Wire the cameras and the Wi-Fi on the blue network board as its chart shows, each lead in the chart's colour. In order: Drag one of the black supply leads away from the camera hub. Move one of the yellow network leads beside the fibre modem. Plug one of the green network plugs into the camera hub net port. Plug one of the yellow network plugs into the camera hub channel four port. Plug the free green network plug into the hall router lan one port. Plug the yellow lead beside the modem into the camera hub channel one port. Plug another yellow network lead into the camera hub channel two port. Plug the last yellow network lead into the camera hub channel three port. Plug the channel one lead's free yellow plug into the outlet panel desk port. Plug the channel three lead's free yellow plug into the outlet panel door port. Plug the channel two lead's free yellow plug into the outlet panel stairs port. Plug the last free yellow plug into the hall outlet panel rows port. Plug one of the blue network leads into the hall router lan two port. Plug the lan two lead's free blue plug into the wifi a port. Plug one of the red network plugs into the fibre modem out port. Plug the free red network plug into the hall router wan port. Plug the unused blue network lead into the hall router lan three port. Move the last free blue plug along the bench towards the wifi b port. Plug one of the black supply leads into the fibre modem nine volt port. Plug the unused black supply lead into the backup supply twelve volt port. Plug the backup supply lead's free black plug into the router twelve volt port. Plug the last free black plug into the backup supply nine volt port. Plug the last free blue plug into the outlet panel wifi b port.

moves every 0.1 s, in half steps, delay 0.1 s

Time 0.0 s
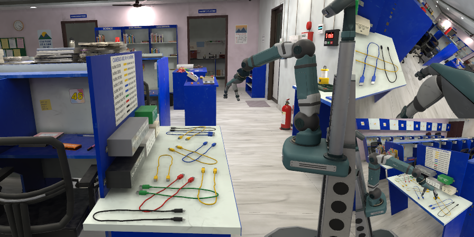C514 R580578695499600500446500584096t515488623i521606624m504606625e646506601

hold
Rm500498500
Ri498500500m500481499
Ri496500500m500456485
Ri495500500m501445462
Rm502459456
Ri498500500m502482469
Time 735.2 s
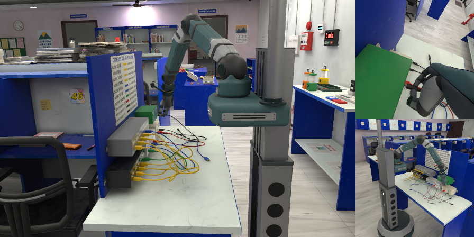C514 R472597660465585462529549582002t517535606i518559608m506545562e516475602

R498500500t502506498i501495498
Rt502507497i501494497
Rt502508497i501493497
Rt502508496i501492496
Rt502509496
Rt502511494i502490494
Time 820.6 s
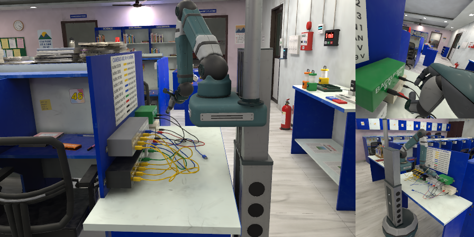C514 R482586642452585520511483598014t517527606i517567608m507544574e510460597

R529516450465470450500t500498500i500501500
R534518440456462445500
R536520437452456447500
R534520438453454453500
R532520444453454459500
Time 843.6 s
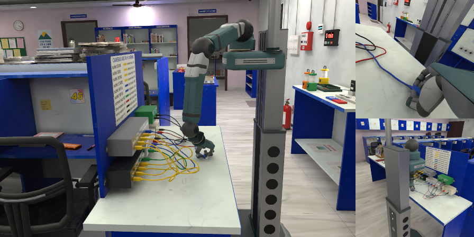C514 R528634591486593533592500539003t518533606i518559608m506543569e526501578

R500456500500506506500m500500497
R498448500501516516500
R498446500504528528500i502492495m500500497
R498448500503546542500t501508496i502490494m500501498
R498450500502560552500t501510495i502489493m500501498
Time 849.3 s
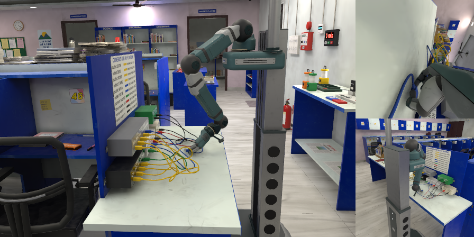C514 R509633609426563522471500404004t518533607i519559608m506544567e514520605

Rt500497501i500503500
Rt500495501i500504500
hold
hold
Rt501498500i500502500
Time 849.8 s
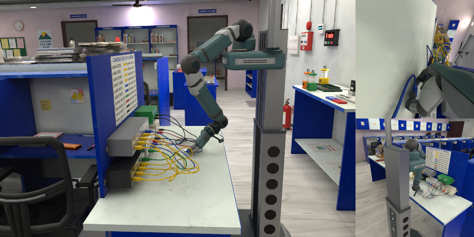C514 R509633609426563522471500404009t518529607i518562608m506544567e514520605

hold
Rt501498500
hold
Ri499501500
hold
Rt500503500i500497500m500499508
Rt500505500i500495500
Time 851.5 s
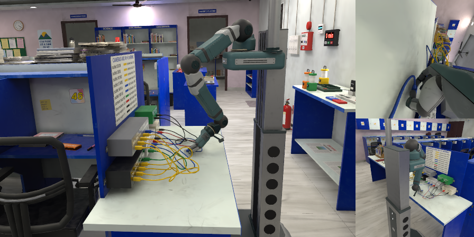C514 R509632610426563523471500404003t518533607i519558608m507543570e514520605

R500452500i501492496m500500497
R500454500m500500497
R500466500t500509495i502491495m500500497
R498482500i502490495m500500497
Rt500507496i501492496m500501498
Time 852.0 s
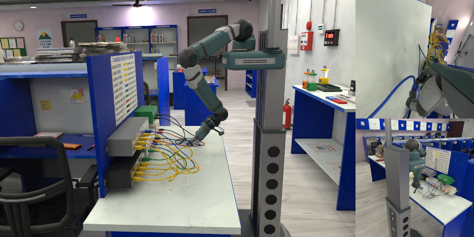C514 R509622609426563522471500404003t518533607i519558608m507543565e510512603

R500498500m500501498
Rm500501499
hold
R500490496498500502500
R501474492496498502500
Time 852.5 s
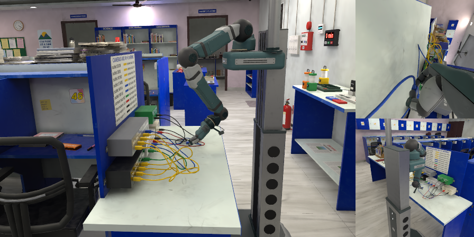C514 R509621609425563522471499404004t518533607i518558608m507544563e510511603

R508460471494490504500
R516452447490482507500
R523456424489474509500t500508495m500501500
R528464410489470509500
R524476420490474507500t500510494i502490495
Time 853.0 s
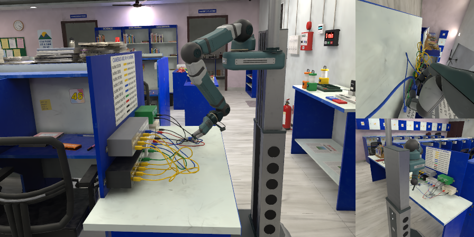C514 R513611594420560505488491401004t518533607i518558608m507545563e517505590

R518484443492482503500t501511493i503488493
R510492469
R505498488498496500500t500507496i500492496m500500499
hold
R500500500
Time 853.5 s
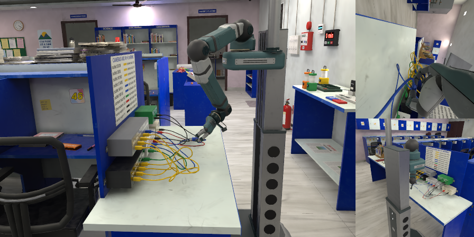C514 R516609586419559496496487401004t518533607i520558608m507545562e521504584

Rt501507496
hold
R500494500
R500482500e500484500
R500464500e500468500
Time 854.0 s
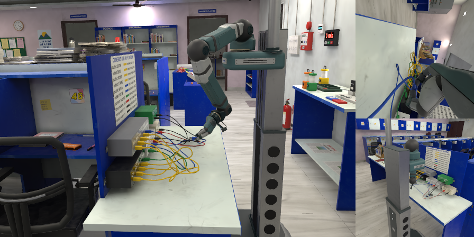C514 R516608586419559496496487401004t518533607i518558608m507545562e521504583

R500454502e500456500
R500452502e500454500
R500460500e500460502
R500476500e502474502
hold
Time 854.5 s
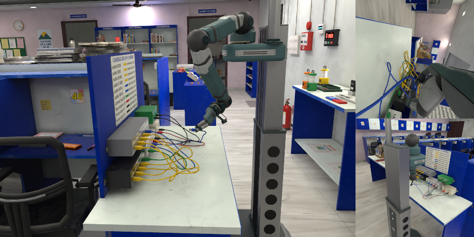C514 R516597586419559496496487401004t518533606i518558608m507545562e521493583

hold
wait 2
R500498500
hold
B502500500
B511500500
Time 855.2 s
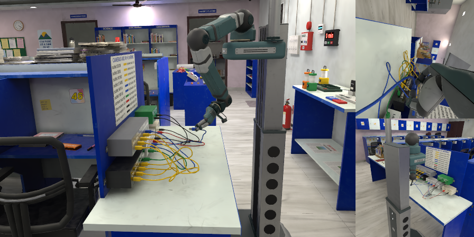C514 R516596586419559496496487401004t518533606i518558608m507545562e521492584

B526500500
B541500500
B550500500
B552500500
B546500500
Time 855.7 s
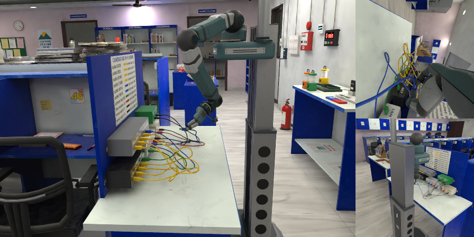C514 R498597587419559496496487401004t518533607i518558608m507545562e501492585

B532500500
B515500500
hold
hold
hold
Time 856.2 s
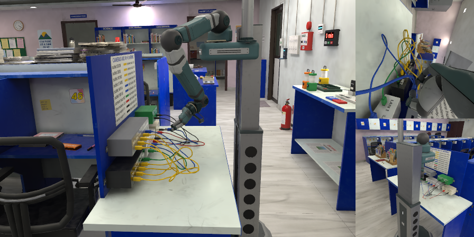C514 R487596588419559496496487401004t518533607i518558608m507545562e493492585

hold
hold
hold
hold
hold
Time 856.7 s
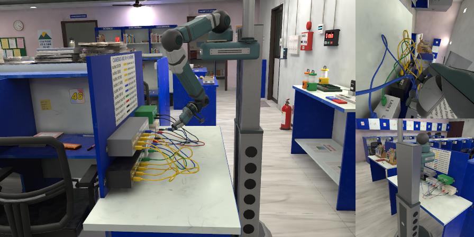C514 R487596588419558496496487401004t518533607i518558608m507545562e493492586

hold
hold
hold
hold
hold
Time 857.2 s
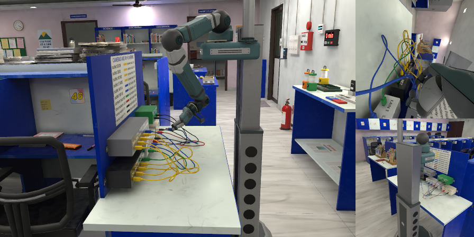C514 R487596588419559496496487401004t518533607i518558608m507545562e493492586

hold
hold
R490500497502502500500
R477500494
R461498491504504500500
R453498489506506498500
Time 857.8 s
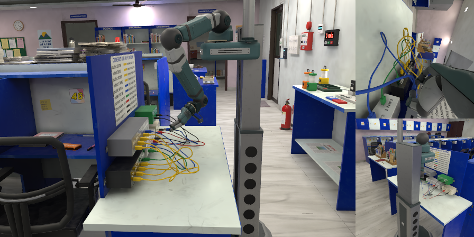C514 R483596587419559498494489401004t518533607i518558608m507545562e491489586

R457498491504506498500
R470498494504504498500
R484498495t500507495i501493497m500500501
hold
hold
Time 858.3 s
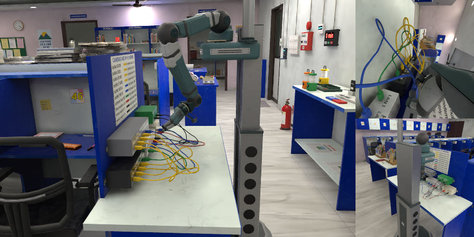C514 R476596585420560502491492401004t518533607i518558608m507545563e488484588

hold
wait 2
R496500504500502500500
R490500507500504500500
R481500513500506502500
R473500518500508502500
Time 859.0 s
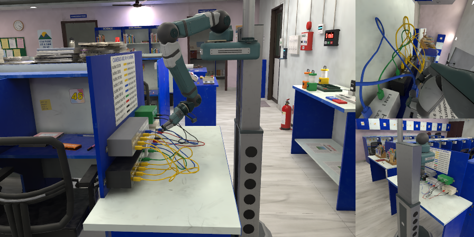C514 R475596586420560503490492401004t518533607i518558608m507545563e488484589

R469500520500510500500
R469500520500510500500
R477500516500508500500
R485500511500506500500
hold
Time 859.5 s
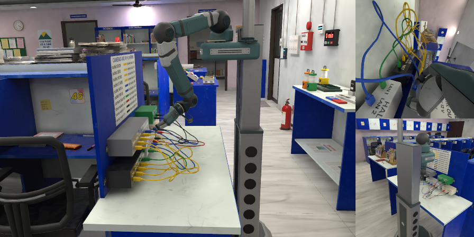C514 R468596591420559509482492402004t518533607i518559608m507545563e483483594

hold
hold
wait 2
R496498500
R494498498
R490500501
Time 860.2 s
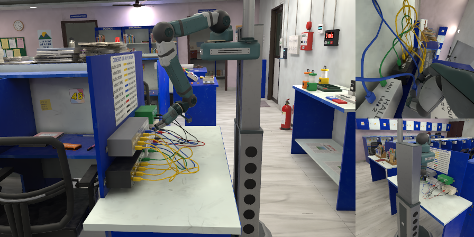C514 R467596591420559510481492402004t518533606i518559608m507545563e483483595

R488500501500502500500
R486498503500502500500
R488498503500502500500
R490500505500502500500
R492500507500502500500
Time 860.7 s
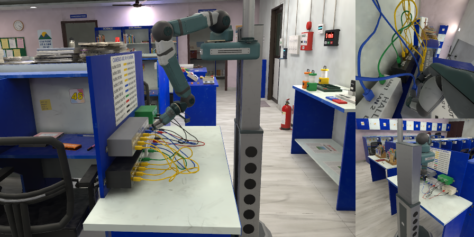C514 R464596591420559512480492402004t518533606i518559608m507545563e482482596

R495500508500504500500t500508495i502491496
R497500510t499509495i502489495
R497500510t500510494i503487493
R497500508500502500500t500512493i502485491
Rt501513493i502484490
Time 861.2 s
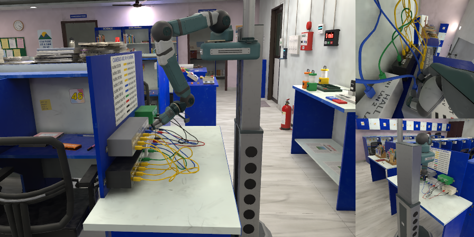C514 R464596593420559513478492403003t518534605i522559609m507545563e481482598

Rt501514492i498483489
hold
hold
hold
hold
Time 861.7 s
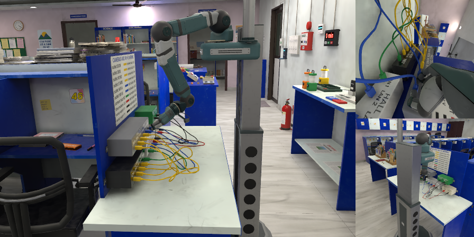C514 R464596593420559513478492403003t516535605i518560610m507545563e481482597

hold
R498498506506498500500
R496498506512496499500
R496498506512496499500
hold
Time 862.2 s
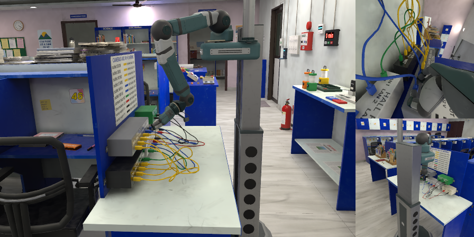C514 R463596593420558515480498402003t517535605i518560609m507545563e481480597

R496500506496504500500
R497500508486508501500t503513494i504481488
R497500508480510501500
R497500508478510502500
hold
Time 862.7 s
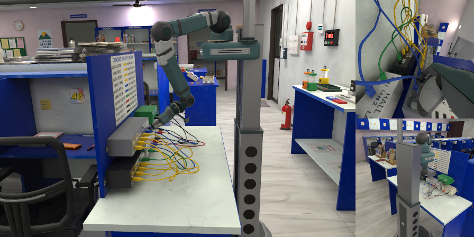C514 R463596593420559513476488404004t516534605i518561609m507545563e481483598

R497500508498502500500
R496498506506498500500
R498498506510496499500
R498498506508498499500
hold
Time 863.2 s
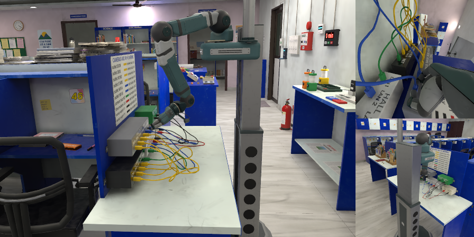C514 R463596593420559514478492403004t517534605i518560609m507545563e481482598

hold
R497500508492504501500
R497500508484508501500
R497500508478510504500
R495500508478510504500
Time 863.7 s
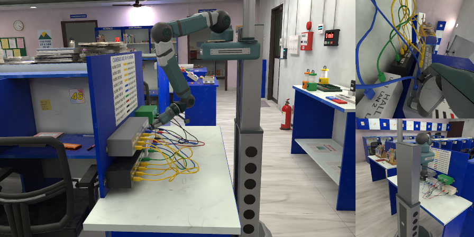C514 R463596593420559512474484405004t516534605i518561609m507545563e481484598

R495498508488506501500
R495498508502502500500t503514492i504481488
R495498508512496499500
R496500506518494499500
R496500506520492499500
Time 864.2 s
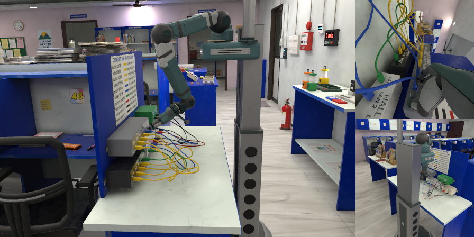C514 R463596593420559512476487404004t517534605i519561609m507545563e481483598

R496500504522492498500
R496500504522490498500
R498502506522492496500
R498502506514494497500
hold
